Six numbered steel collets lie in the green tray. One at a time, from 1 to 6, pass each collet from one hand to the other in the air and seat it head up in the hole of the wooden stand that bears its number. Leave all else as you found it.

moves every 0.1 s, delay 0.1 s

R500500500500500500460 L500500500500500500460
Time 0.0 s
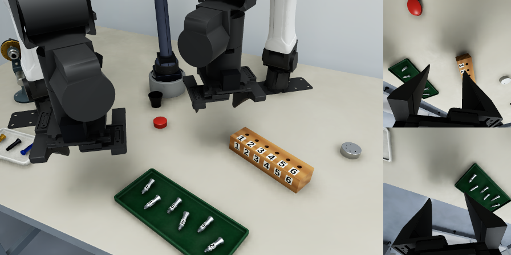C537 R458591357500600500597499524075 L512591390500600500597500523075

R505502498500506500460 L503500500499504501460
R513506496500515500465 L506499500496511501460
R521510493500525500500 L510498501493518502481
R528514491501532500500 L514497500492523503500
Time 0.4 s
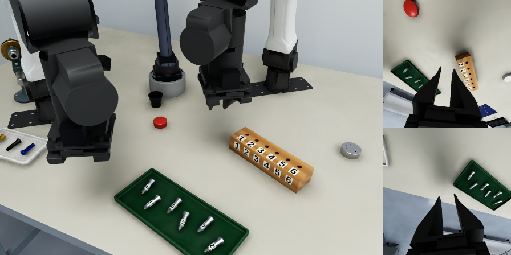C537 R463593356501600500600499508024 L514591390498600496599503511024

R532515490501536500500 L516496501491527504500
R533516490501537501500 L517496500490528504500
R532518490501538501500 L518496501490528504500
R529522490500538500500 L518496501490527504500
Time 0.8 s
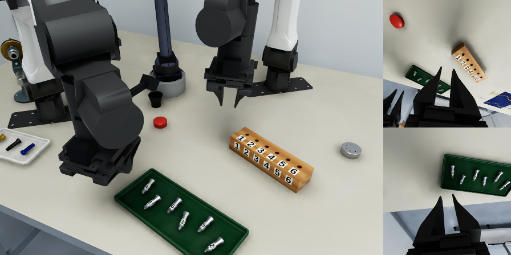C537 R474599352500600502592500461024 L520589390490598486597507476024

R524523492500533500500 L517497502491528504500
R517521494500524500500 L517498502491528504500
R510518497501514500500 L516499502491527504500
R505514499 L516501502490526504500
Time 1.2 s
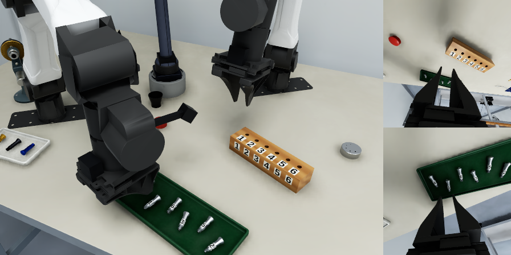C537 R481606350501600501574501433024 L526588391478596480581506442024

R502509500500502500500 L513503501492521503500
R501506500 L511505501495514502500
L507506500498507501500
L503505500
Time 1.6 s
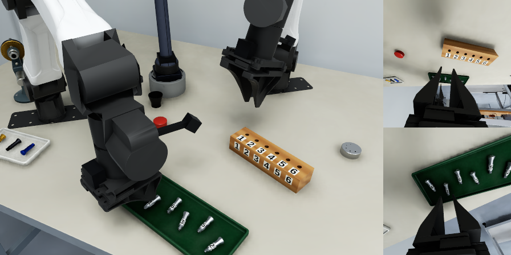C537 R482609350501600501573501432024 L531590391471593479568504427024

L501503499
hold
L500501500
hold
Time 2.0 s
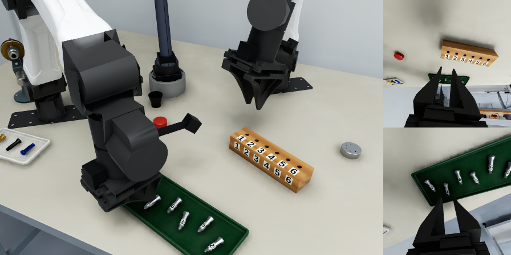C537 R482609350501600501573501432024 L531591391471593479568504426024

hold
R501507500
R502516500
R502519500500501499500
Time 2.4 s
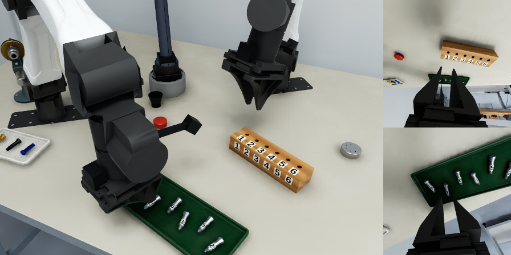C537 R482610350501600502573501432024 L531591391471593479568504426024

R502516500
R502510501
hold
R500502500
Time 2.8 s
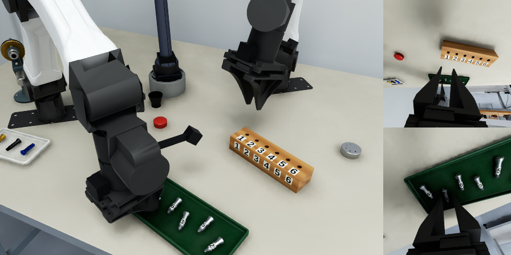C537 R482615350501600501573500431024 L531591391471593479568504426024

R500501500501500500476
hold
hold
hold
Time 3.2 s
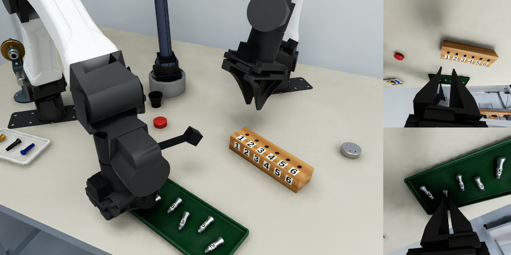C537 R482616350501600502572500431007 L531591391471593479568504426024

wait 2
R503486501502500497500 L498495491494500506500
R507473502505500494500 L497490481488500512500
R521465506510499487500 L496484472483500516500
R535465510515499482500 L495481467481500519500
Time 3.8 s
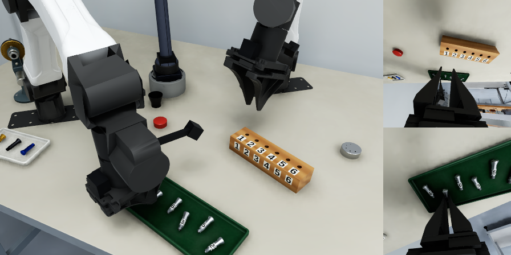C537 R484610350506600506572500431007 L530589387463588470567503426024

R546472514519500478500 L494481465480499521500
R550478516520500477500 L492483464479499521500
R554482517520500477500 L491489467480500519500
R555482518520499477500 L489495471482500517500
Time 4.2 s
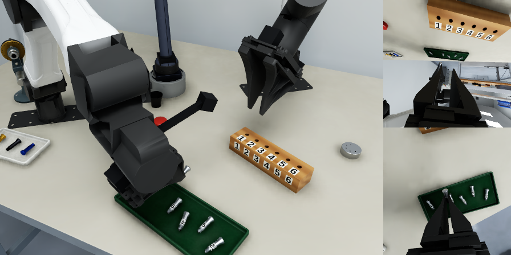C537 R501600355533590528572495431007 L528582374443565449567502426024

R546485515517500481500 L490502480488500512500
R535488512514500485500 L491505487493500507500
R522492508509500490500 L493506492
R514496506505500494500 L496506495
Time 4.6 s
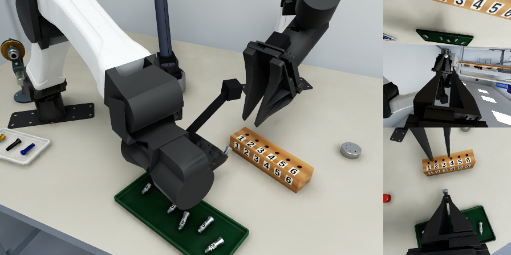C537 R517594360552572545571493430007 L524583367435548441567501426024

R507498503 L498505497
R503499501501500499500 L499503498
L499501499
R500500500
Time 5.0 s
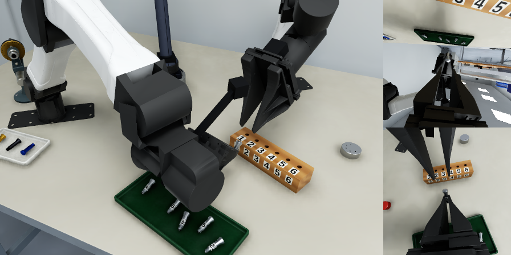C537 R520594361555569547571492430007 L523584366435548441567501426024

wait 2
L496506495
L492512492
L492513491
L493510492501500500500
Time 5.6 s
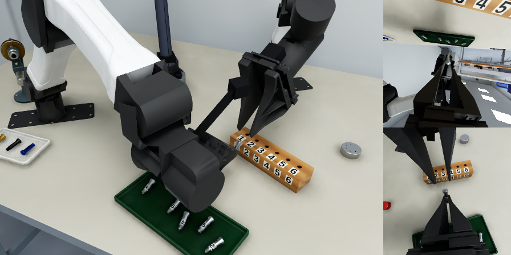C537 R520593361555569547571492430007 L521587364435548441567501426024

L495507494
L497505496
L498502498
hold
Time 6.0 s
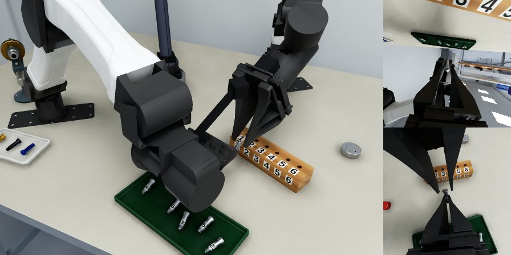C537 R520593361555569547571492430007 L520590362435549442567502426024

hold
L500500499499500500476
hold
L500500499500500500500
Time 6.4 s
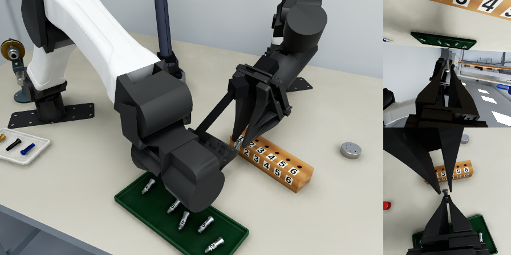C537 R520594361555569547571492430007 L520590362434548442567501426011

hold
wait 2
R500500501501500500517
hold
hold
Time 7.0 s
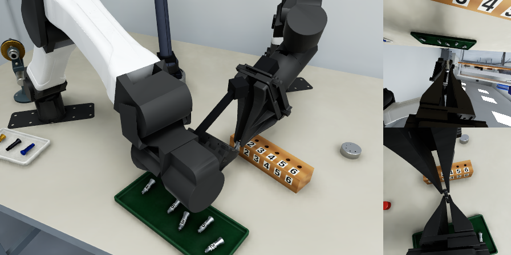C537 R520593361555569547571492430020 L520590362435548442567501426011

hold
R497502496499500500500 L503499504502500498500
R490505489498501502500 L510497513507500493500
R485508482494502506500 L514497524512500487500
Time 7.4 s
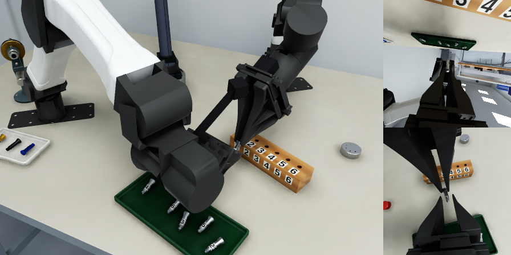C537 R519594360555569547571492430024 L521589363435550443567501426011

R483511474489504512500 L515499533517500482500
R485513470484505516500 L515503539520500479500
R488513468482506517500 L514507543522501478500
R491512467482507517500 L512509542521501479500
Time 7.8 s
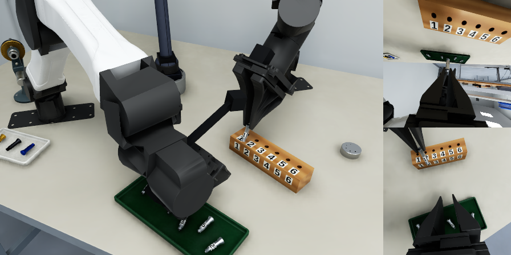C537 R513598349543585529568491427024 L527590377453579460567503426011

R492511465483507517500 L510511539520500480500
R492512465483507518500 L508513530515500484500
R493514466482507518500 L505516519509500491500
R495515470484506516500 L501515508
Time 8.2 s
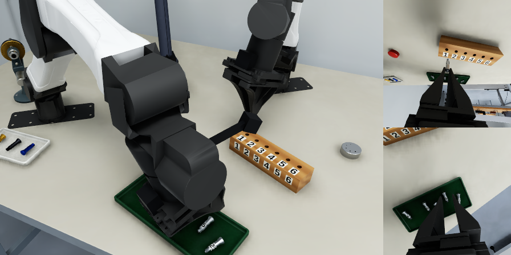C537 R510602338526596509564489424024 L530594388470592477568504426011

R496517475486505514500 L500511503
R497518482490504510500 L500507500
R499516491 L500505500
R500511496498501502500
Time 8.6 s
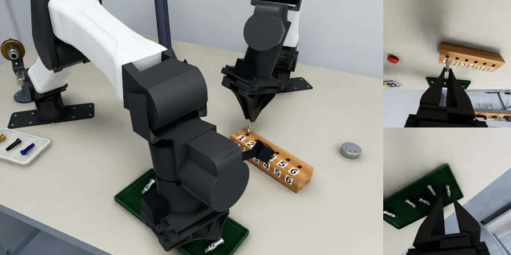C537 R509608330510599491561487422024 L530598390471593478568504426011

R500506499 L500502500
R500503499
hold
hold
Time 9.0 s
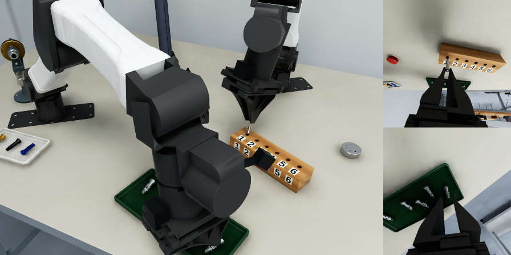C537 R509610329509599491561487422024 L530599390471593478568504426011

L499501500
L497503501
L498504501
L499506500
L500508500
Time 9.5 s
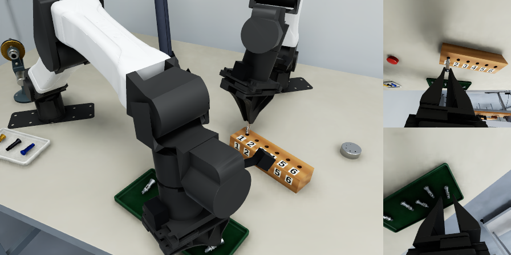C537 R509610329509599491561487422024 L529600390471593478568504426011

L500509500
L500507500
hold
hold
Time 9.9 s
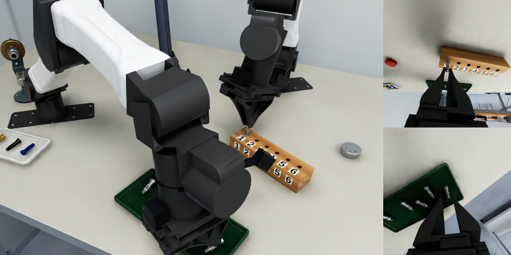C537 R509610329509599491561487422024 L529602390471593478568504426011

hold
R500506498499500500495 L500504500
R500511497 L500508500
R501512498 L500510500
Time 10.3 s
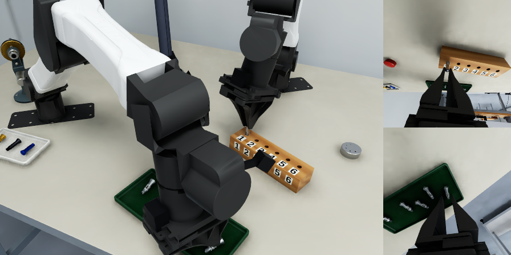C537 R509612329509599490561486422019 L529604390471593478568504426011

R501509498 L499511500
R500507497 L499509500
R500506499 L500506500
L500503500
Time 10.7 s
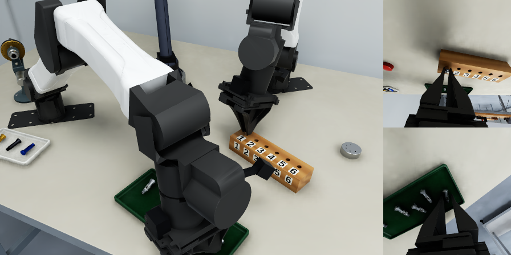C537 R509615328510599490561486422019 L529607390471593478568504426011

hold
L500501500
R500501499500500500481 L500501500500500500510
hold
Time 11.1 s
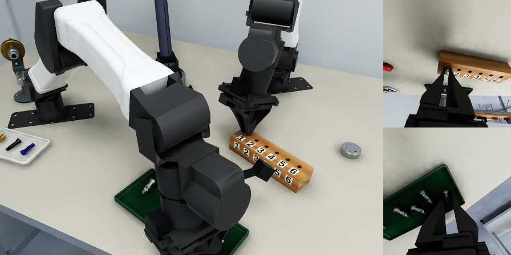C537 R509615328510599490561486422017 L529607390471593478568504426011

hold
hold
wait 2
R499489502502499498500 L499487497496500503500
R500476506505498495500 L499474492492500507500
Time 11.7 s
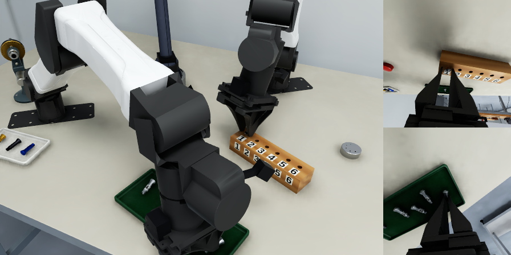C537 R509615328510599490561486422007 L529607390471593478568504426021

R503467516510496490500 L497463483486500514500
R507466527515494485500 L497460475482500519503
R511471537519493481500 L496460468479500521500
R514478542520493480500 L495464464479500521500
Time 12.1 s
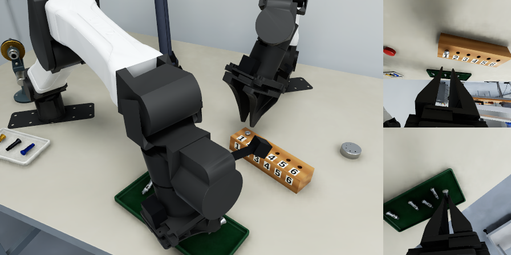C537 R510605333521598502563488423007 L528596385457583464567503426022

R515481545521493480500 L493471460479499521500
R515483544520493480500 L490479460480500520500
R514484542519493481500 L489491468485500514500
R513486538517493483500 L489502478492500508500
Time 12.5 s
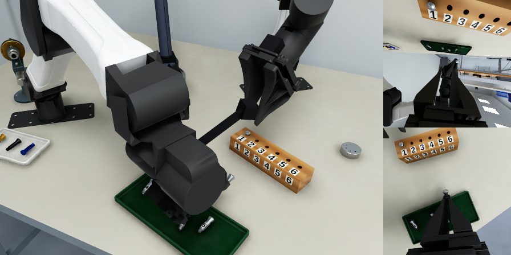C537 R515598349543585529567491426007 L525585371438557445567502426024

R509489528512495488500 L492507487
R506492518508497492500 L495506493
R503495510 L498504497
hold
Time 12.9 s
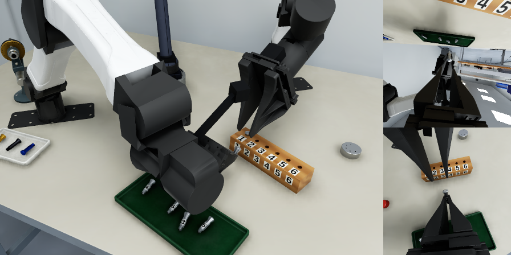C537 R519594360554570546570492429007 L522586364435548442567501426024

hold
hold
L496507496
L493513493500501501500
L494513493
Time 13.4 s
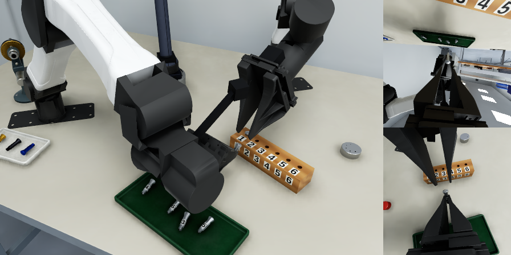C537 R519594361555569547571492430007 L521587364435548442567501426024

L496508495
L497504498
hold
hold
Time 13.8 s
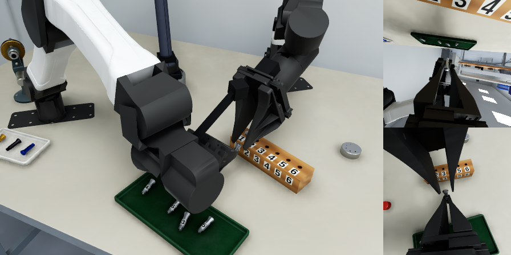C537 R519594361555569547571492430007 L520590362434548442566502425024

L500501500500500500476
hold
hold
hold
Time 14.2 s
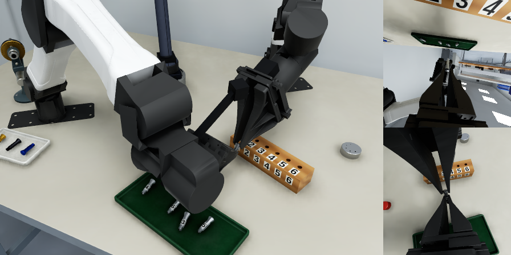C537 R519594361555569547570492429007 L519591362433548442566502425011

hold
hold
R500498501500500499517
hold
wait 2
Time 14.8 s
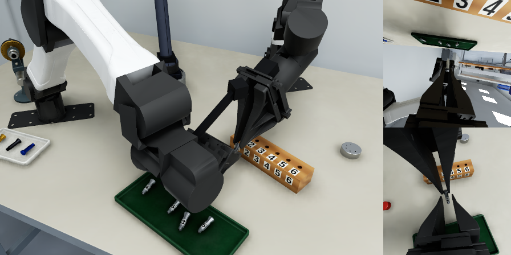C537 R519594361555569547570492429024 L519591362433548443566502425011

R497501496499499500500 L504499503503500497500
R490504490497497502500 L511497510507500493500
R483507484492495505500 L516497520512500487500
R478510480486492508500 L518499528517500482500
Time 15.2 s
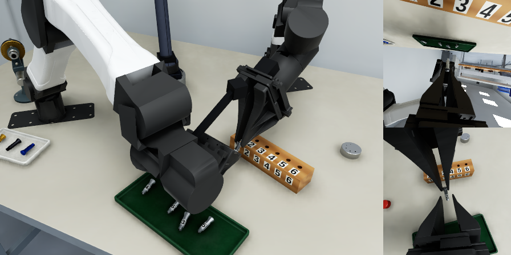C537 R518594360554570547571492431024 L521590363435552444566502425011

R477511478481489511500 L520502533520499479500
R476512477479488512500 L518504536521500477500
R476511477479488513500 L517508535520500478500
R477511477479489513500 L516511531519500479500
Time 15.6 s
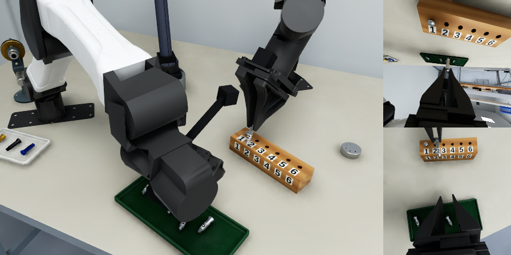C537 R509599351536587533582487444024 L529591377455581463567503426011

R478511477479489513500 L513513524515500484500
R478513478480489513500 L508515515508500491500
R480515480481489512500 L503515507
R484517484482490510500 L501512503501500499500
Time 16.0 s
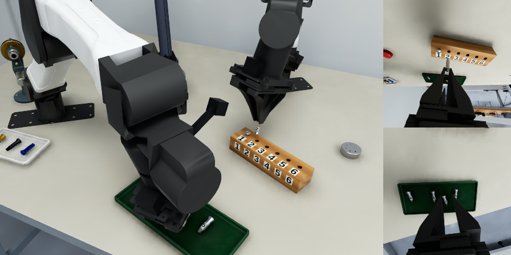C537 R501602344519597515590488458024 L533595384471593477568503427011

R489517489486492508500 L500507501
R494515494 L500504501
R497511498 L500503500
R500506500
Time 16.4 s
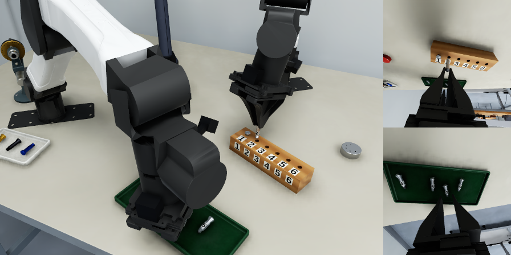C537 R496609339508600499595492469024 L533599385472593478568503427011

R500502500
hold
hold
L500503499
L500505498
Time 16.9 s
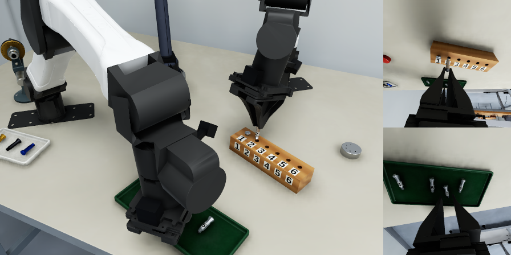C537 R496610339508600499595492469024 L533599385471593478568503427011

L500508498
L500509499
hold
hold
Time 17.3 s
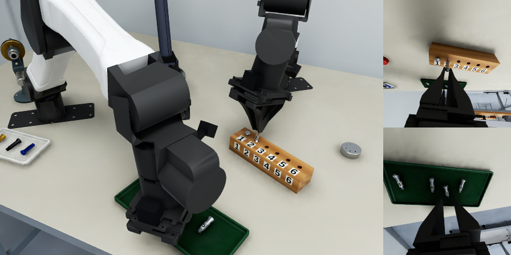C537 R496610339508600499595492469024 L533602385472593478568503427011

hold
R500505500499499500497 L499505500
R501511499 L499509500
R501512499500500500500 L500511500
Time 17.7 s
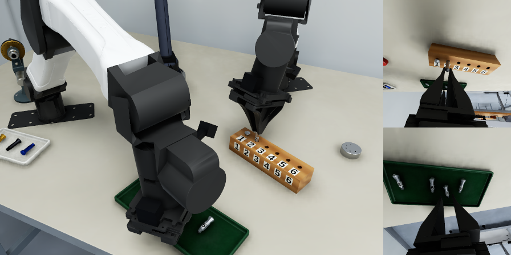C537 R497611339508600499595492470021 L533603385472593477568503427011

R500510499 L500510500
R500508500 L500509500
R500506500500500500500 L500507499
hold
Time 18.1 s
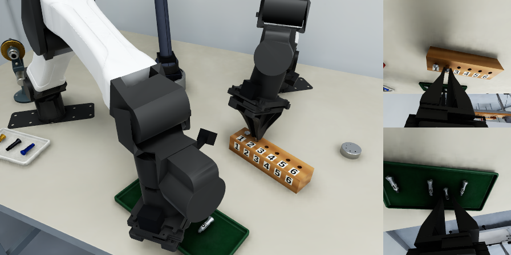C537 R497615339508600499595492470021 L533606385472593477568503427011

hold
L500501500
R500501500500500500479 L500501500500501500510
hold
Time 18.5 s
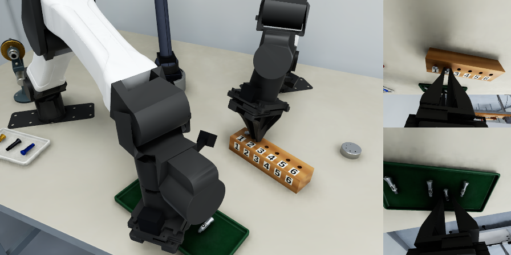C537 R497615339508600498595492469021 L533607385472593477568503427011

L499500500500500500500
hold
hold
hold
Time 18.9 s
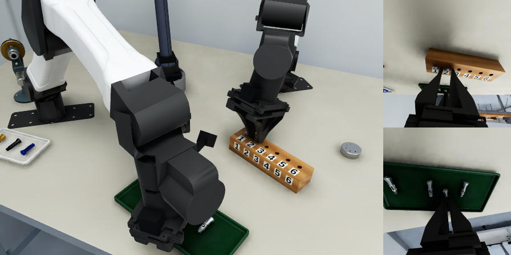C537 R497615339508600499595492469007 L533607385472593478568503427021

R500487502503502498500 L499489497496500504500
R502475505507504496500 L498476494492500509500
R509468511513507492500 L493466488486500514500
R516468517519510489500 L490463483483500518503
R523473523523513487500 L488463477480500521500
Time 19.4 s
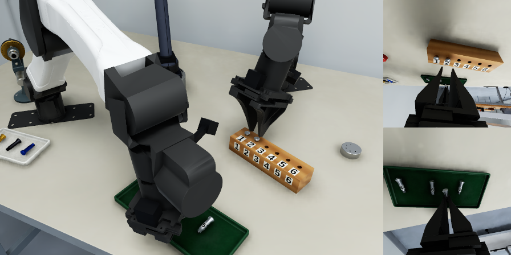C537 R498606341515598509592489463007 L531598382460586467568503426022

R528478528524513486500 L487465473479500522500
R531482530524514485500 L484470468479500522500
R530485529523513486500 L483478468481500520500
R531485529522512487500 L484490474486501514500
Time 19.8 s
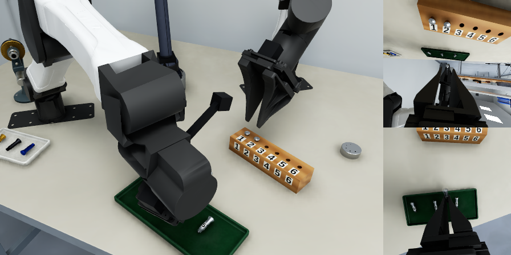C537 R509599351536587533582487444007 L526586371440560447567502426024

R529486527521511488500 L487501482492501508500
R521489520516509491500 L492507489
R513493513510506494500 L495507494
R507496507505503496500
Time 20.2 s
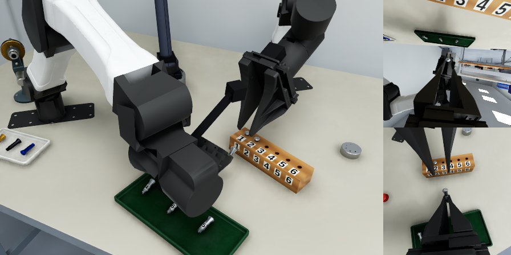C537 R518595360551573546573491432007 L522586365434548442566501425024

hold
hold
hold
L497506496
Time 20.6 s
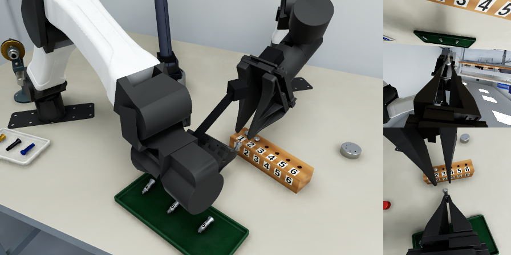C537 R519594361555569547571492430007 L521587364434548442566501425024

L495512494
L496511494
L497507496
hold
